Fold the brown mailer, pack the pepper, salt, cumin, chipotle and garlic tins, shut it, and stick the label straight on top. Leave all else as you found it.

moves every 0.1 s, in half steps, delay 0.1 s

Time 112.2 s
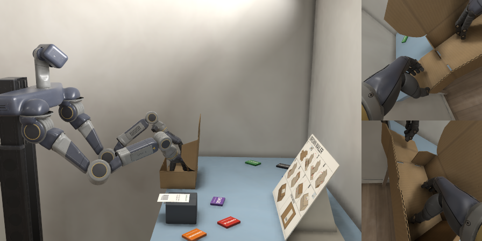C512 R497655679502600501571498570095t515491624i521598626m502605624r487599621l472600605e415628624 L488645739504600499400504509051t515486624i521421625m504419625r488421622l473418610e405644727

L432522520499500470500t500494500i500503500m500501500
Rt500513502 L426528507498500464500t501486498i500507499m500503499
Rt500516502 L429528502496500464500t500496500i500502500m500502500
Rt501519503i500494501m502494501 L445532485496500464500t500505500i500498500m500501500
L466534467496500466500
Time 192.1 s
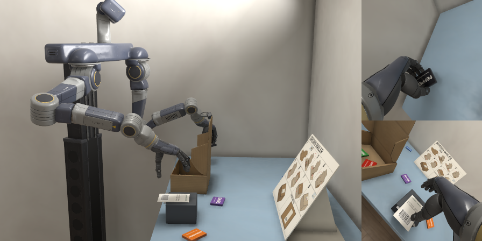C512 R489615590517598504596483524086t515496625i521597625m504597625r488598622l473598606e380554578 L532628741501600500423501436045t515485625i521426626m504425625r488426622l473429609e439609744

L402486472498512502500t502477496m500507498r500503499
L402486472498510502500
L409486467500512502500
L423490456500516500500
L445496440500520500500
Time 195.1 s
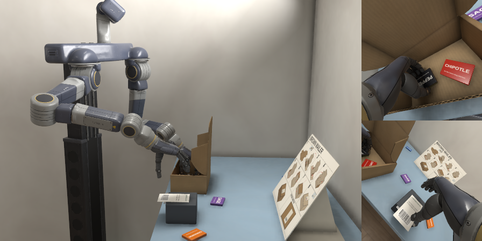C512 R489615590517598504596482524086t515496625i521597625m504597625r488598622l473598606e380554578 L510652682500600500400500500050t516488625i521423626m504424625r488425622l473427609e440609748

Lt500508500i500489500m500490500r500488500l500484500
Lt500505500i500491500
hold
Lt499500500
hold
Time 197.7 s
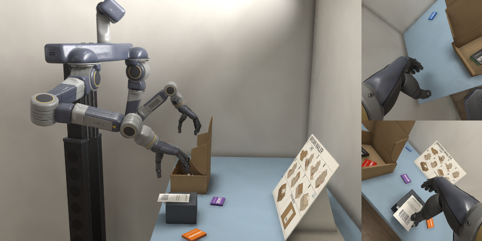C512 R489615590517598504596483524086t515496625i521597625m504597625r488598622l473598606e380555578 L510611738487599505401487499066t515494625i521413626m504413625r487412622l473410609e435609744

hold
hold
hold
B506501500
B516504500
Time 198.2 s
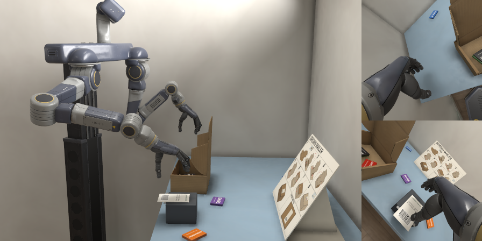C512 R489615590517598504596482524086t515496625i521597625m504597625r488598622l473598606e381554578 L510611738486599507401486499066t515494625i521413626m504413625r487412622l473410609e436609743

B528507500
B538510499
B546511499
B551512500
B553513500
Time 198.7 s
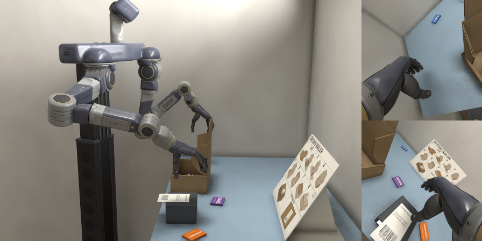C512 R511615585517598504596483524086t515496625i521597625m504597625r488598622l473598606e402555573 L532611733486599507401486499066t515494625i521413626m504413625r487412622l473410609e458609739

B552513499
B549512499
B543511500
B535509500
B525506500
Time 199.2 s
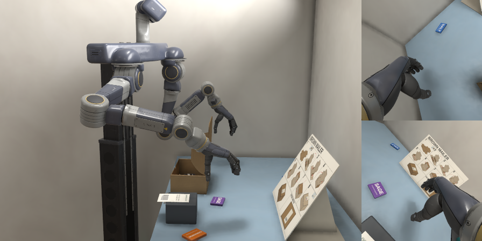C512 R537616579517599504596483523086t515496625i521597625m504597625r488598622l473598606e427554568 L558611727486599507401486499066t515494625i521413626m504413625r487412622l473410609e483609734

B514503500
hold
hold
hold
hold
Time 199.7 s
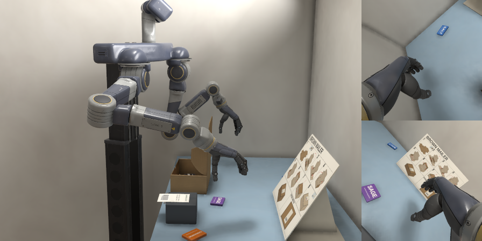C512 R539615579517598504596482523086t515496625i521597625m504597625r488598622l473598606e430554567 L560611727487599507401487499066t515494625i521413626m504413625r487412622l473410609e486609733

hold
hold
hold
hold
hold
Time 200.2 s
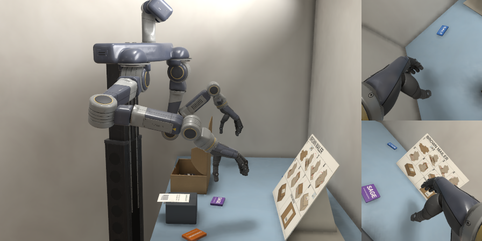C512 R540615579517598504596483523086t515496625i521597625m504597625r488598622l473598606e431554567 L561611726486599507401486499066t515494625i521413626m504413625r487412622l473410609e486609733

hold
L529510483498514498500t500502500i500497500m500497500r500497500l500498499
L559520463496530499500t500505500i500495500m500494500r500495500l500496498
L567522456496536499500m500495500
L568522458495536497500t500505500i500495500m500495500r500495500l500497499
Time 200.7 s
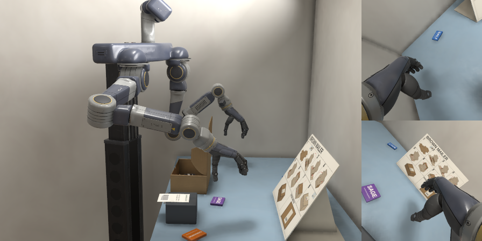C512 R540615579517598504596483523086t515496625i521597625m504597625r488598622l473598606e431554567 L571614720488599507402487517075t515498625i521409626m504408625r487408622l473407607e494610731

L566520458495536497500
L564520459495534497500t500505500i500495500m500495500r500495500l500497499
L566520458495534495500l499496498
L566522458495536495500t500504500i500496500m500496500r500496500l499495498
L566522458495536497500m500497500
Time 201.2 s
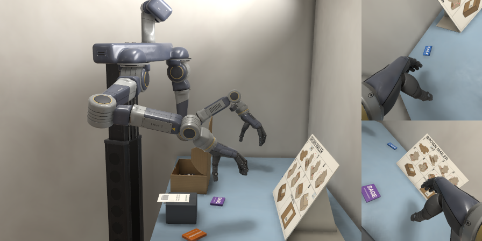C512 R540615579517598504596482523086t515496625i521597625m504597625r488598622l473598606e430554567 L589620708493600506413491549088t515505625i521402626m504402625r487402622l472401605e508609728

L568522458495536497500
L568520458495534497500
L566520458495534497500
L564520459495536495500
L566522458493536495500
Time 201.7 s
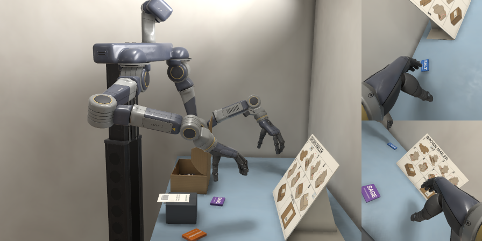C512 R540615579517598504596483523086t515496625i521597625m504597625r488598622l473598606e430554567 L608626695497600504435494575091t514506625i521400626m504400625r487400622l472400605e525604725

L566522458493534497500
L566522458495534497500
L566522458495536497500
L563518463495534497500
L537510479497520496500
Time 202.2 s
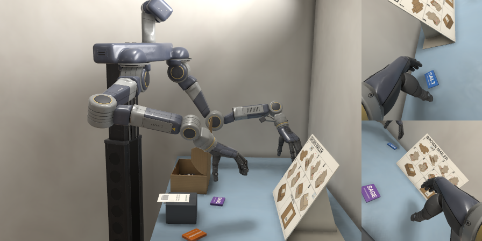C512 R540615579517598504596483523086t515496625i521597625m504597625r488598622l473598606e430554567 L626632683499600500463499593091t515506625i521400626m504400625r487400622l472400605e546591722

L511502494
hold
hold
hold
hold
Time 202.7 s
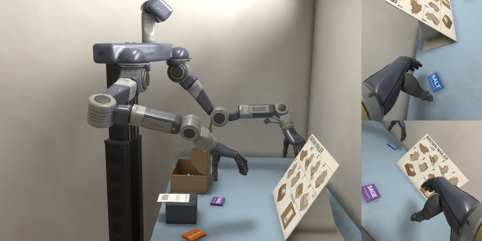C512 R539615579517598504596482523086t515496625i521597625m504597625r488598622l473598606e430554567 L628633682500600500465500594091t515506625i521400626m504400625r487400622l472400605e547590722

L498528498r501502500l501502501
L495554495500502500500t501493502i500504501m500502500
L493564495t501500500i500501500m500501500r500501500
L495560495500502498500t500494501i500503501m500502500r500502500l500501501
L495552497t500502499i500500499m500502500
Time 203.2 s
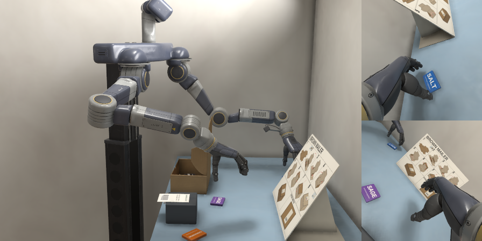C512 R540615579517598504596483523086t515496625i521597625m504597625r488598622l473598606e430554567 L627646681500600500466500594086t515503626i521402626m504401625r488402622l473402606e547590721

L496542499500502500500t500501500i500499500m500501500r500501500
L498534500t500493501i500503500m500503500
L498530500t500501500i500499500m500501500
L498518502t500494500i500503500m500502500
Lt500487501i500507501m500504500
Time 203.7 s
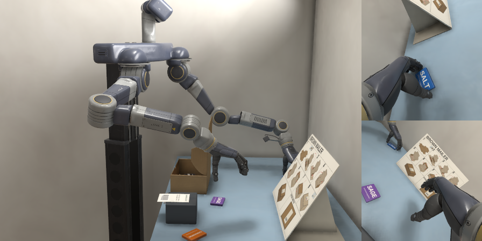C512 R540615579517598504596483523086t515496625i521597625m504597625r488598622l473598606e430554567 L627655680500600500467500594081t515500626i521404626m504404625r488403622l472402606e548589721

Lt501481501i500510501m500505500
Lt501485500i500508500m500505500r500505500l500504502
Lt501488499i500506500m500503500l500505502
Li499507500m500503500r500505500
Lt500488499i499508500m500504500r500504500l500503501
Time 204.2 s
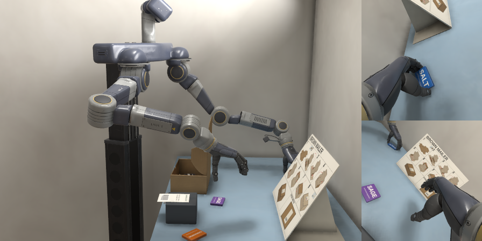C512 R540615579517598504596483523086t515496625i521597625m504597625r488598622l473598606e430554567 L627655681500600501467499594066t515490626i521409627m504409625r488408622l473407608e548589721

Lt500487499i500509500m500505500l500502501
Li500509500r500503500l500502501
Lt500486499l500502501
L496496501t501485499i500509500m500504500
L496478501l500501500
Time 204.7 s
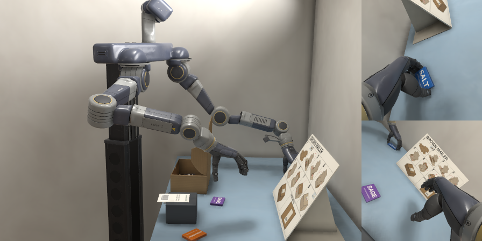C512 R540615579517598504596483523086t515496625i521597625m504597625r488598622l473598606e430554567 L627655680500600500467500594066t515491626i521411626m504410625r488410622l473410609e548589721

L498454502t501484498m500505499l500501500
L500426502
L495414505t500484498i500511499m500506499r500502500l500501500
L468432528t500483498i500512500m500507500l500503500
L442458553t500482498i500512500m500508500l500503500
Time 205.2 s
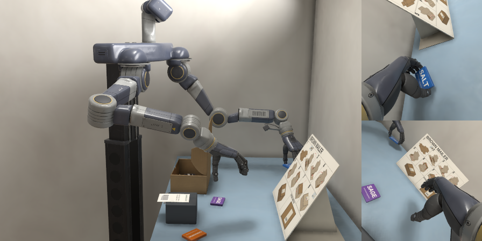C512 R540615579517598504596483523086t515496625i521597625m504597625r488598622l473598606e430554567 L625638682500600500467500594065t515491625i521411626m504411625r488411622l473413609e544593722

L430470563t500480498i500513500r500502500l500503500
L430472563
L430474563
L435476560
L460486537
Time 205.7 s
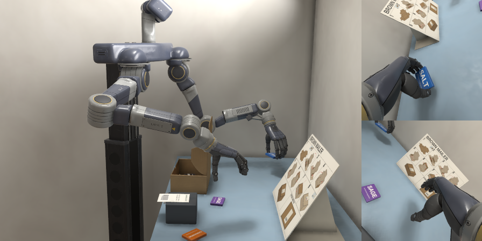C512 R540615579517598504596483523086t515496625i521597625m504597625r488598622l473598606e430554567 L606630699501600500467500594065t515491625i521412626m504411625r488411622l473416609e529603728

L484496513
hold
L500500502
hold
hold
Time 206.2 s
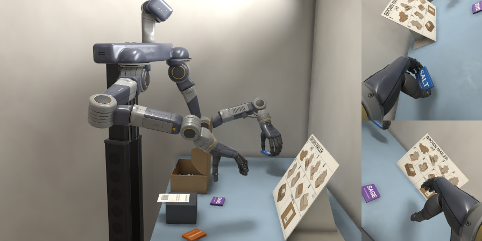C512 R540615579517598504596483523086t515496625i521597625m504597625r488598622l473598606e430554567 L605630700500600500467500594065t515491625i521412626m504411625r488411622l473416609e528603728

hold
hold
hold
L500500502
B494495502
L498498502 B483487505
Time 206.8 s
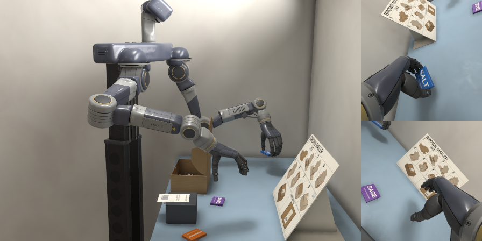C512 R540615579517599504596483524086t515496625i521597625m504597625r488598622l473598606e430554567 L604630701500600500467500594065t515491625i521412626m504411625r488411622l473416609e527603728

B472477509
B463470512
B457465514
B455462515
B456463514
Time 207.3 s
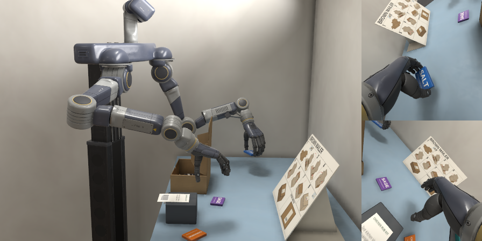C512 R518615576517598505594482528086t515496625i521597625m504597625r488598622l473598606e410554560 L577629701500600500463500593065t515491625i521412626m504411625r488411622l473416609e499603725

B460467513
B468474511
B478481508
B488491504
hold
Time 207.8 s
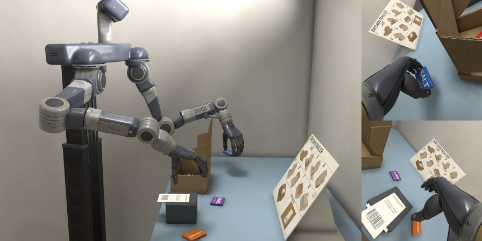C512 R502615573517598506593482531086t515496625i521597625m504597625r488598622l473598606e396554553 L557629700500600500459500591065t515491625i521412626m504411625r488411622l473416609e479603722

hold
hold
hold
hold
hold
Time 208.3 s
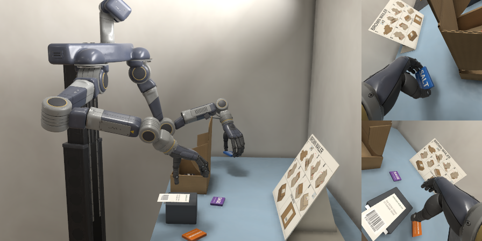C512 R504615574516598506593483531086t515496625i521597625m504597625r488598622l473598606e396554553 L559630701500600500459500591065t515491625i521412626m504411625r488411622l473416609e479603722

hold
hold
hold
L499500508i499513500m501508499
L497498541500494500500
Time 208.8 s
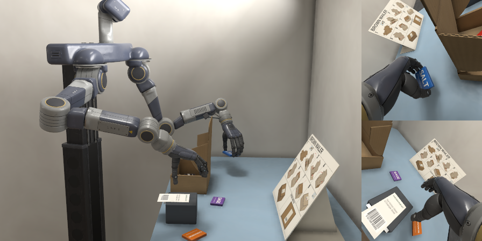C512 R504615574516598506593483531086t515496625i521597625m504597625r488598622l473598606e396554553 L558630701500600500459500591065t515491625i521412626m504411625r488411622l473416609e479603722

L493496574500488500500
L470498572500488500500
L441498549500492500500
L418498528
L403498515
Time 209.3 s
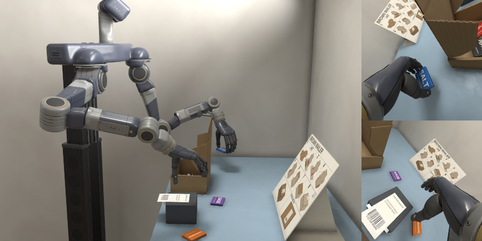C512 R504615574517598506593483531086t515496625i521597625m504597625r488598622l473598606e396554553 L547629716500600500452500588065t515491625i521412626m504411625r488411622l473416609e469607724

L398498509500498500500
L398498509
L400498511
L400500511
L400500511498498502500
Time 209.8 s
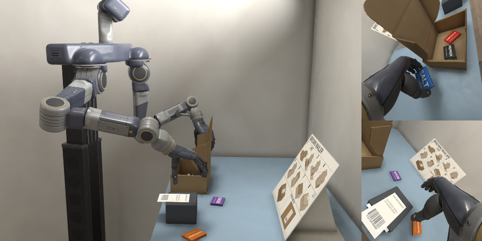C512 R503615574517598506593483531086t515496625i521597625m504597625r488598622l473598606e396554553 L520629718501600500451500587065t515491625i521412626m504411625r488411622l473416609e445610720

L404498507
L415498492
L432498473
L456496447
L477494423
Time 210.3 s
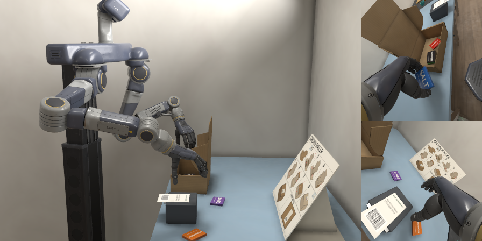C512 R503615574517598506593482531086t515496625i521597625m504597625r488598622l473598606e396554553 L500628713500600500450500587065t515491625i521412626m504411625r488411622l473416609e423605716

L486494409500498500500
L492494404
L491494402
L493492410
L495494446
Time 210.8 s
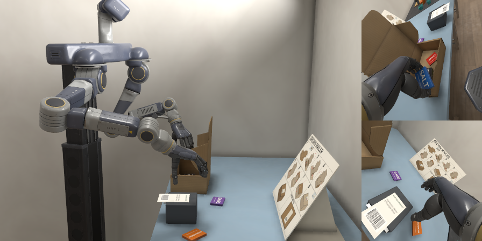C512 R503615574517598506593482531086t515496625i521597625m504597625r488598622l473598606e396554553 L497627687500600500449499586065t515491625i521412626m504411625r488411622l473416609e416602723

L497498484
hold
hold
hold
L538514497
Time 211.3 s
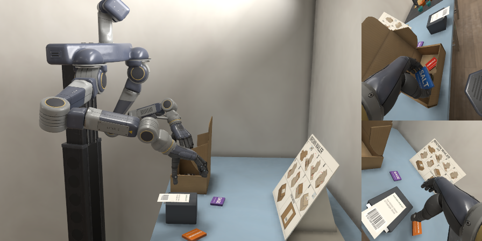C512 R503615574517598506593482531086t515496625i521597625m504597625r488598622l473598606e396554553 L497626684500600500449500586065t515491625i521412626m504411625r488411622l473416609e417602723

L574532491
L564552493
L532566498
L511568502
L501562504
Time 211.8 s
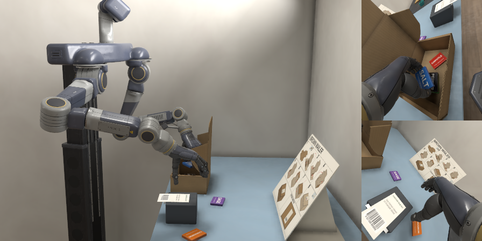C512 R504615574516598506593483531086t515496625i521597625m504597625r488598622l473598606e396554553 L509641682499600500449500586065t515491625i521412626m504411625r488411622l473416609e426606723

L498548502
L498532502t501484499i500509500m500506499
L500516502t500495500i500503500m500502500r500501500
Lt500501500i500499500m500499500r500499500l500499500
L498500502t500502500i500498500m500498500r500497500l500497500
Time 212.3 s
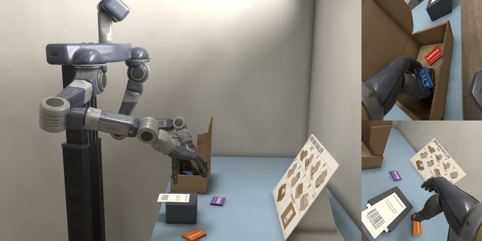C512 R504615574517598506593483531086t515496625i521597625m504597625r488598622l473598606e396554553 L510649682500600500449500586067t515493625i521411626m504411625r488411622l473415609e425606723

Lt500503500i500497500m500497500r500496500l501499500
Lt500504500i500496500m500496500r500495500l500496500
Lt500508500i500493500m500494500r500493500l500491497
Lt500508500i500496500m500495500r500495500
Li500498500l499494497
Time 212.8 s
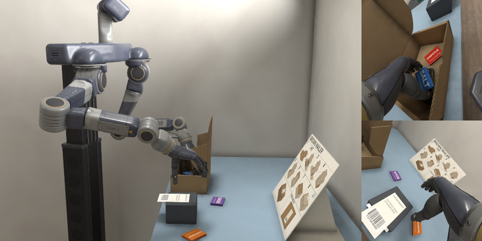C512 R503615574517598506593482531086t515496625i521597625m504597625r488598622l473598606e396554553 L509649683500600500449500586084t515503625i521403626m504403625r487403622l474408608e424606723

hold
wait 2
R493498485t500497500i500503500m500503500r500503500l499502499 L498470502
R490496467498500502500 L498440502
R489496461499500504500m500502500 L496420501t500500499
R489496461499500504500 L484416503
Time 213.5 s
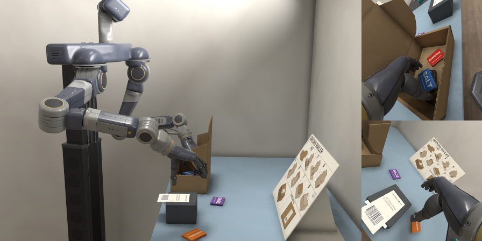C512 R502615569515599505594484531091t515494624i521600625m504600625r488600622l472600605e395555554 L509640683500600500449500586086t515504625i521403626m504403625r487402622l473406607e426606723

R489496461 L455432510e474492492
R487496462498500502500 L429454512t500499500i500501500m500501500r500501500l499497499
R487496462499498504500e502492498 L436458505496508499500t500495501m500502500
R487496462499498504500 L462448494489516496500t500496500m500503500r500503500l499500500
R492496463496500503500 L493440483485522495500t500497500m500501500r500503500l500501501
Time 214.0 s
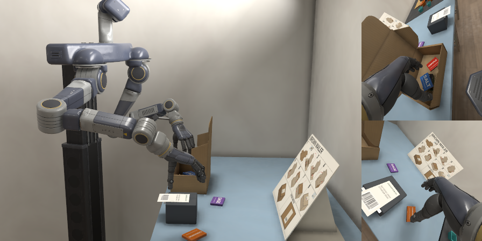C512 R499614558512599505594487532092t515493624i521600625m504600625r488601622l472600605e394555554 L497624683502600498453503588082t515501625i521404626m504404625r487403622l472403606e418603722

R494498463498500502500 L513436480485526495500t500491500i500504500m500502500r500505500l500503501
R492496463499500504500 L520436488485522493500t500498500i500503500m500504500
R490496463499500504500 L521442504485510493500t500497500i500503500m500505500r500505500l500503501
R487494462498500502500 L520452535486490492500i500503500m500505500
R487496462498500502500e509490494 L523462561491474493500m500504500r500503500l499500500
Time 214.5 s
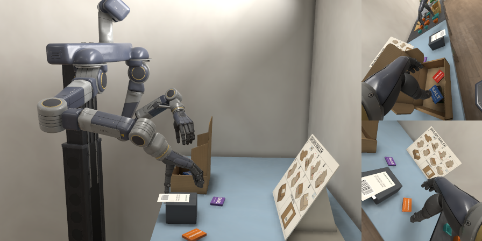C512 R497614546509600503594490532092t515493624i521600625m504600625r488601622l472600605e395555554 L501607680507598483467518593071t515495625i521408626m504409625r488410622l473411609e431607721

R488496464497500505500 L527466573491468493500i500503500
R490496463 L529468574491468493500i500503500
R492496463499500504500 L531470574493468493500t500499500i500499500l500498499
R491498461 L529470574493466493500t500493500i500501500m500502500
R489496461498500502500 L527468574493466493500t499500500m499500500
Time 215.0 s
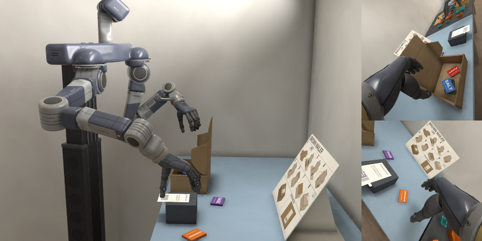C512 R494614535505600502594494533092t515493624i521600625m504600625r488601622l472600605e397554553 L509598699519596479443528577067t516494625i521411626m504413625r488412622l473413610e434608717

R488496464498500502500 L527468573492466491500t500496500m500501500
R488496464499500504500 L529468572492468491500t500503500m500499500l499496499
R489496461499500504500e519488495 L529468574493468493500
R491496461497498505500e521486494 L529470574493466493500
R490496463e521488494 L529470572493466493500
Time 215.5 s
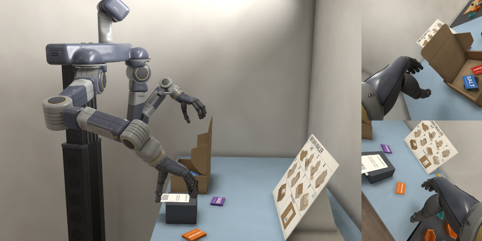C512 R491613524502600501594497533092t515493624i521600625m504600625r488601622l472600605e402552551 L518589719533592480425538554066t515493625i521412626m504413625r488412622l473411609e444609718

R490494463498500502500e522494496 L529468572493466493500
R488496464e522494496 L526470567493470493500
R492498479498500502500e518498497 L513482542495482495500
L503494516
hold
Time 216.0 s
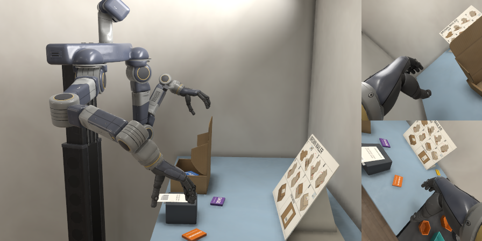C512 R489613516500600500594500533092t515493624i521600625m504600625r488601622l472600605e406551551 L524582734542589483417545532066t515493625i521412626m504413625r488412622l473410609e451610721

hold
hold
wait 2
R499498504
hold
hold
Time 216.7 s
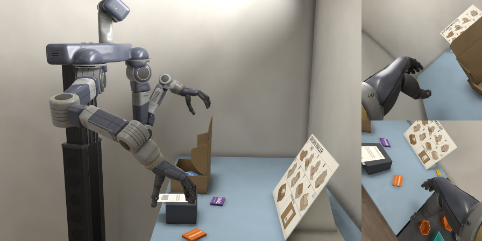C512 R488613516500600500594500533092t515493624i521600625m504600625r488601622l472600605e405551551 L524582733542589484417545532066t515493625i521412626m504413625r488412622l473410609e451610721

hold
B501498502
B503492508
B507484516
B512475525
B516467533
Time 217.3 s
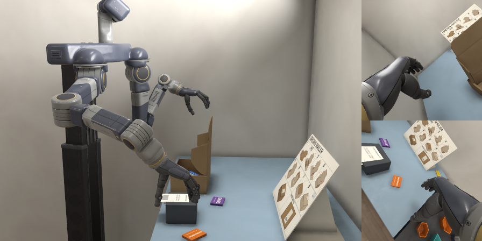C512 R494612515500600500593500536092t515493624i521600625m504600625r488601622l472600605e412551544 L523583733543589485416545529066t515493625i521412626m504413625r488412622l473410609e449610716

L501498492 B519460540
B522454546
B525449552
B527445556
B529443559
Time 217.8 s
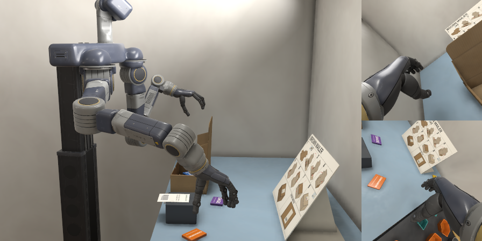C512 R525613503500600500585500552092t515493624i521600625m504600625r488601622l472600605e440551518 L516582724545589493412545514066t515493625i521412626m504413625r488412622l473410609e446610694

B530441561
B530441561
B529442560
B528444558
B527447555
